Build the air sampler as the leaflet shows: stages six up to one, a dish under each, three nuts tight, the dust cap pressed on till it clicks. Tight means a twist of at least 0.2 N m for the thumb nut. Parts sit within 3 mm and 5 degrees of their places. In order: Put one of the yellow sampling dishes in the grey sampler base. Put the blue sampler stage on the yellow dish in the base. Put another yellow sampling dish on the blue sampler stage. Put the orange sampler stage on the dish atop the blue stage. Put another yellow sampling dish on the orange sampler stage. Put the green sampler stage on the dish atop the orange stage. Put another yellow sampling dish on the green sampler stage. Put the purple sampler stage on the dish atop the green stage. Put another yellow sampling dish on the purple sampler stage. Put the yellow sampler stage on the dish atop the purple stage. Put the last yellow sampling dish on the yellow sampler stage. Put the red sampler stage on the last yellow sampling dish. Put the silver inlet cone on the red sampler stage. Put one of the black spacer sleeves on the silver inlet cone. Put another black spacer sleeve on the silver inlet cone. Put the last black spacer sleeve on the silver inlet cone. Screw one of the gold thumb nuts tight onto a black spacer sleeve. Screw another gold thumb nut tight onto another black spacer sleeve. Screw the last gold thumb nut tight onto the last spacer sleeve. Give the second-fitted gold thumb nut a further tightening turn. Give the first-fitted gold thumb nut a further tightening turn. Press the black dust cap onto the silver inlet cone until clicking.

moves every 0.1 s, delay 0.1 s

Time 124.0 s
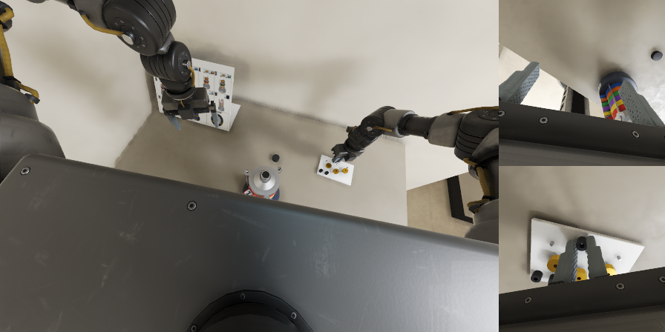C567 R610680337500600500599500511014e630567299 L463608332500600500599500511110e408514335

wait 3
R500498499
R499490499
R497479499
R489468498
R479461496
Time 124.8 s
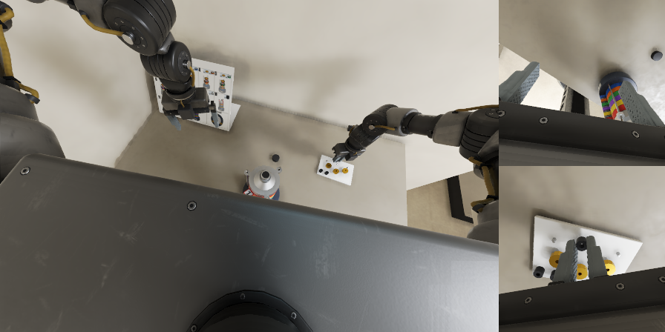C567 R609677337500600500599500511014e631564298 L463608332500600500599500511110e408514335

R469459494
R463459492e497473508
R460461491
R458462491
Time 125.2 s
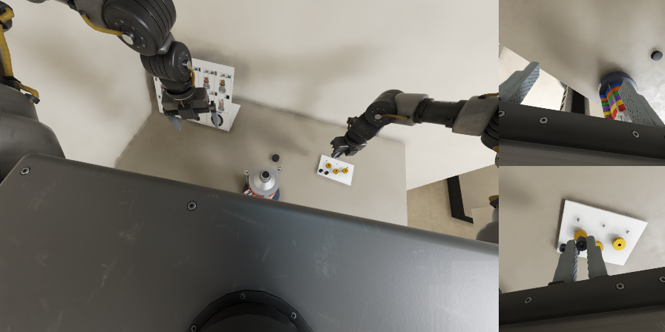C567 R599661335500600500599500511014e633555299 L463608332500600500599500511110e408514335

R457462491
R457463491
R456463490
R456464491
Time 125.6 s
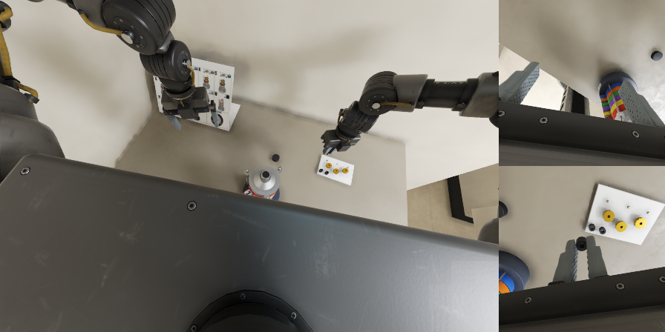C567 R583646331500600500599500511014e628546304 L463607332500600500599500511110e408513335

R456464491
R457464491
R457464491e468466516
R457464490e465458514
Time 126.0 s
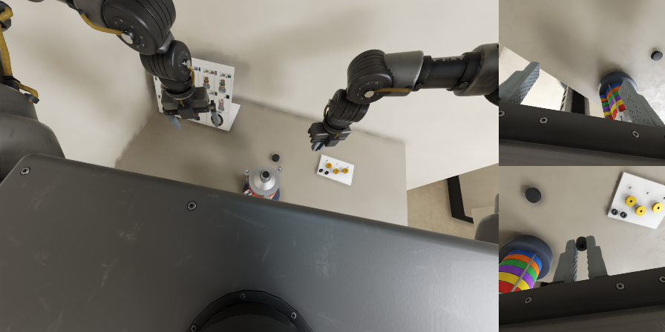C567 R565631327500600500599500511014e618538311 L463607332500600500599500511110e408513335

R457463490e463461512
R457464490e466469509
R459465491e466472507
R462468492e464466503
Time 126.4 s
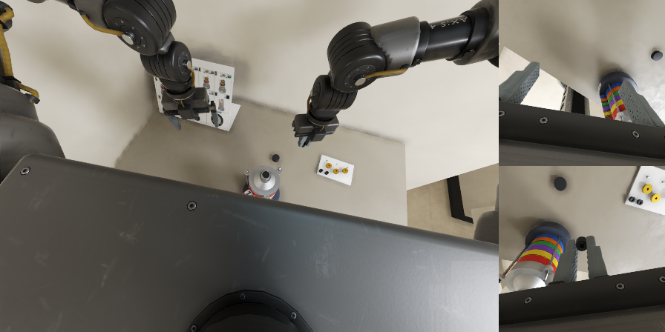C567 R551619324500600500599500511014e603523315 L463608332500600500599500511110e408514335

R468473493e469468500
R475479494e477475498
R485488496e488489499
hold
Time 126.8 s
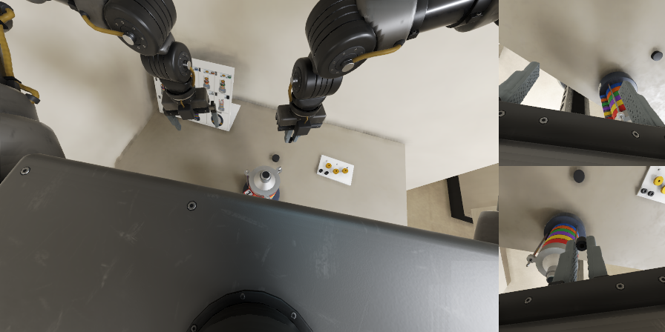C567 R536606320501600500599499511014e591512316 L463608332500600500599500511110e408514335

hold
hold
hold
B499500500
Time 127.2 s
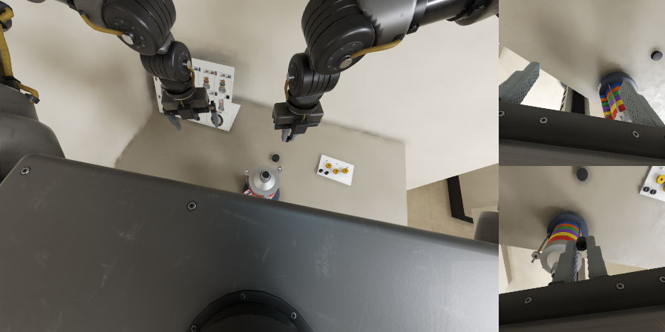C567 R534605320500600500599500511014e590511315 L463608332500600500599500511110e407514335

B490500500
B475500501
B462500501
B459500501
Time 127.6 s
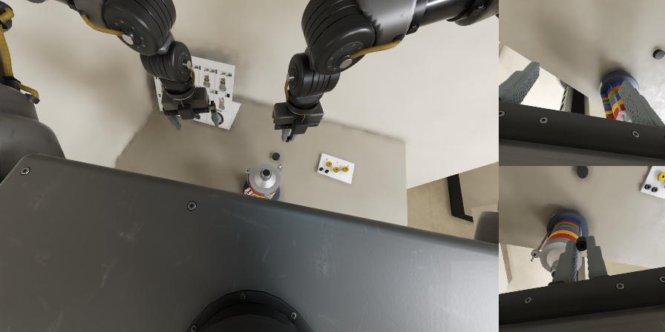C567 R534606319500600499599500511014e589511313 L463608331500600499599500511110e407514333

B466500501
B481500501
hold
hold
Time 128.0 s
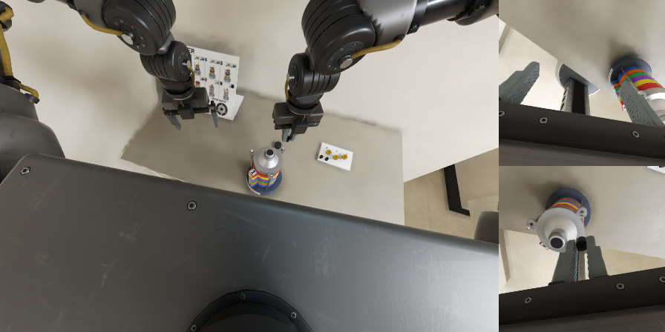C566 R534604321501600501599499511014e590511320 L464607334500600501599499511110e408514339

hold
hold
hold
hold
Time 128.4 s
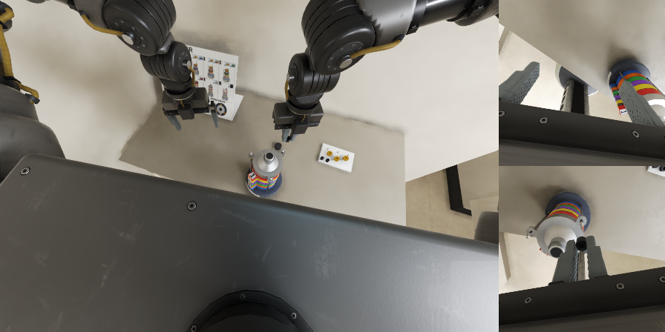C567 R534606319500600499599500511014e590511313 L463608332500600499599500511110e407514333

hold
hold
hold
hold
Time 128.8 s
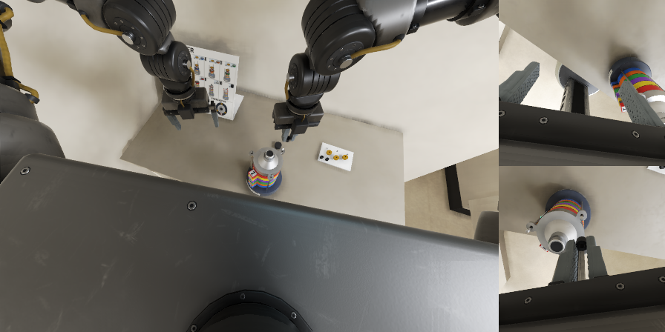C567 R534605320500600500599500511014e590511316 L463608332500600500599500511110e408514335

R509498499 L489498499
R518499501 L477498502
R524510504 L465499506
R520522505 L461501509
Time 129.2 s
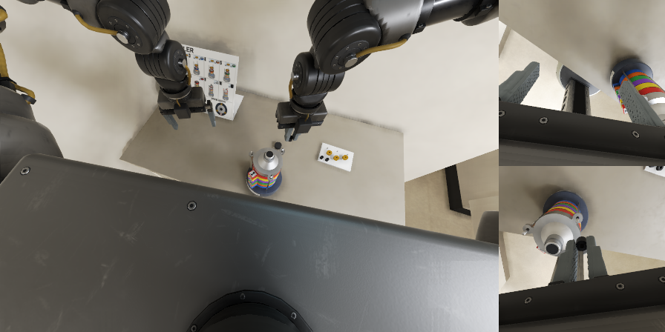C567 R538605321500600500599500511014e593511315 L459607333500600500599500511110e403514334

R505529502 L463501509
R488528499 L470501507
R479522495 L482500503
R479514494 L492500500
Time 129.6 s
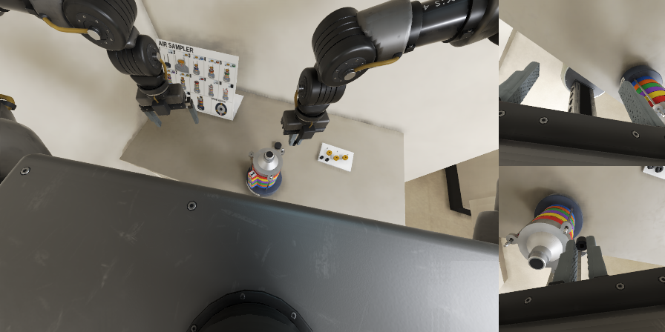C567 R540615321500600499599500511014e595519316 L445608336501600500599500511110e389517326

R487507496
hold
hold
hold
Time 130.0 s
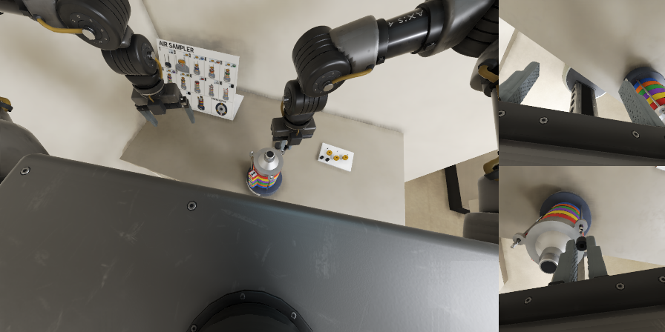C567 R535619320501600500599499511014e589522319 L444608336500600500599500511110e388518325

hold
hold
hold
R500499500
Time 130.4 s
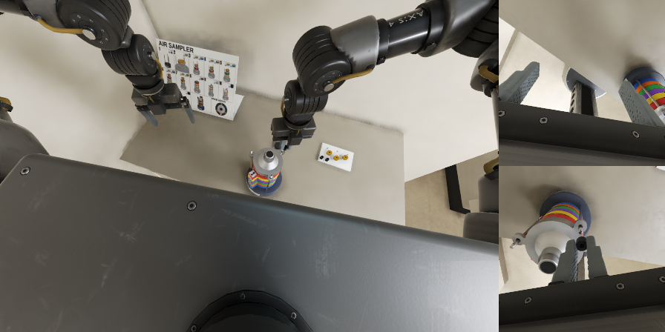C567 R535619320500600500599500511014e589522319 L444608336500600500599500511110e388518325

R500499500
hold
hold
R499500500
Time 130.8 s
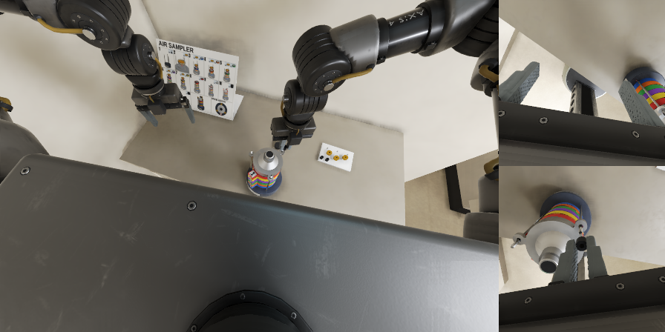C567 R535618320500600500599500511014e589522319 L444608336500600500599500511110e388518325

R500501502
R500503504
R500504505
R500505504
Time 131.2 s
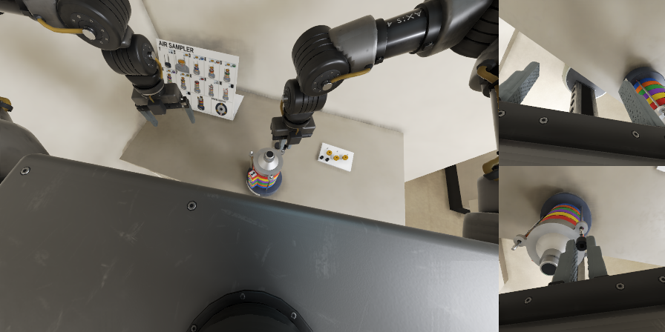C567 R535619321500600500599500511014e589522319 L444608336500600500599500511110e388518325

R500505503
R500506501
R500506501
R500506500
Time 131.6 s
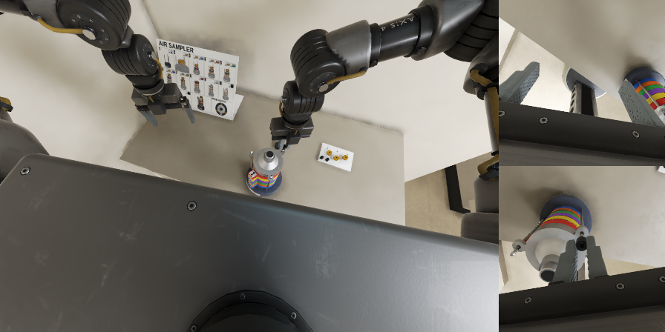C567 R535621322500600500599500511014e588524320 L444608336500600500599500511110e388518325

R500506500
R500506500
R500506500
R500506500
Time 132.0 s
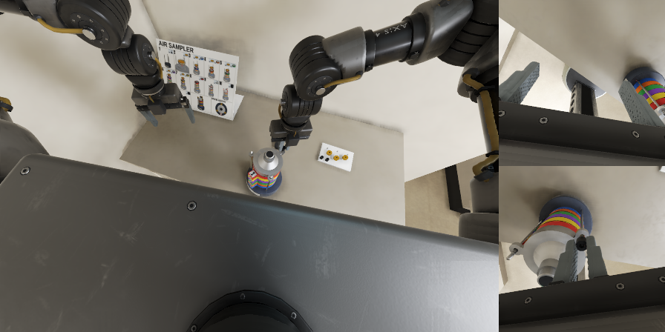C567 R534624322500600500599500511014e588526320 L444608336500600500599500511110e388518325

R500506500
R500506500
R500506500
R500507500
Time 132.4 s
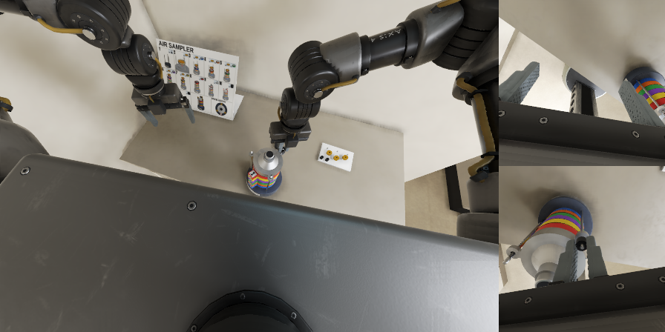C567 R534626322500600500599500511014e588528320 L444608336500600500599500511110e388518325

R500505500
R500503500
hold
hold
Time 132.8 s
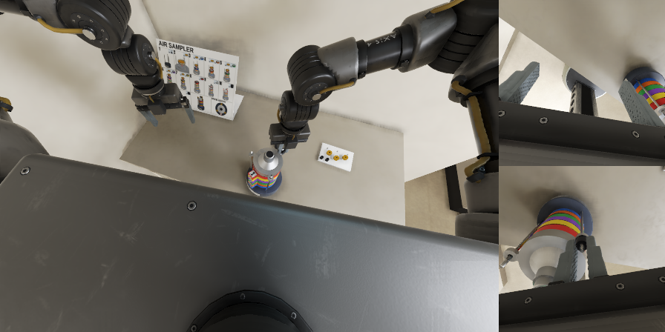C567 R534628322500600500599500511014e588530321 L444608336500600500599500511110e388518325

R500500500500500500515
R500500500500500500512e500498500
Re500497500
hold
hold
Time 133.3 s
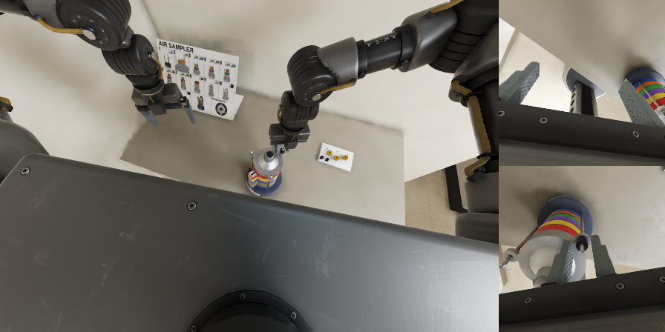C567 R534628322500600500599500511026e588529321 L444608336500600500599500511110e388518325

hold
R500494500
R500481500
R509475502500499500500
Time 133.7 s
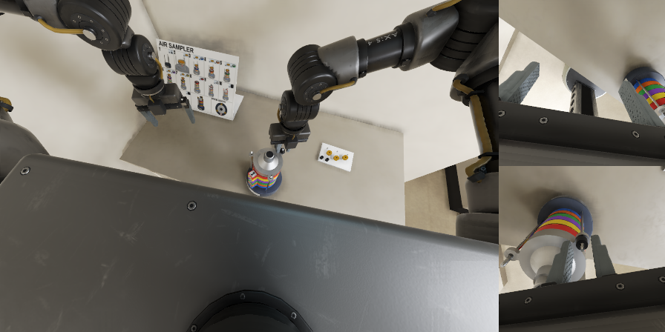C567 R534626322500600500599500511026e587529320 L444608336500600500599500511110e388518325

R528482506500496500500
R546495511500493500500
R555509513500490500500
R555521514500489500500e543509486
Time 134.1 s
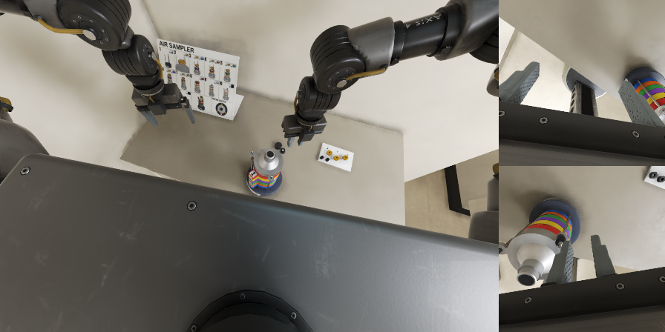C567 R546621325500600500598500518026e597523318 L444608336500600500599500511110e388518325

R549532512499489500500
R542539511500490500500
R538543510500490500500
R539544510500489500500
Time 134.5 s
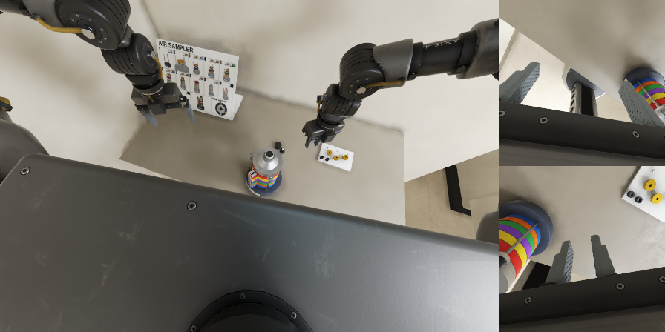C567 R565633330500600499595500532026e611530313 L444607336500600500599500511110e388518325

R542542510500489500500
R544540511501489500500e523531488
R544540511501490500500e523533485
R542540510501490500500e520537485
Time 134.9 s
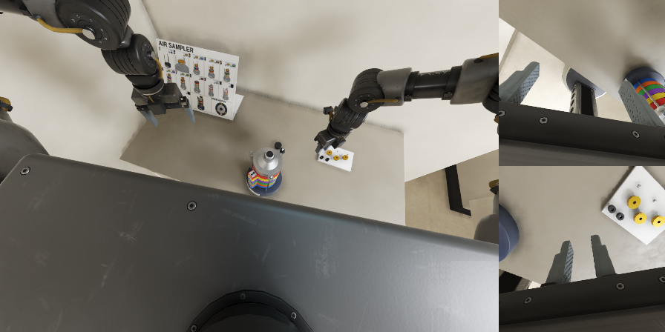C567 R581650335500600499589500546026e620542309 L444608336500600500599500511110e388518325

R539539509501490500500e515533487
R534535509501491500500e509526490
R528528508501493500500e505519493
R521519506501495500500e503515496
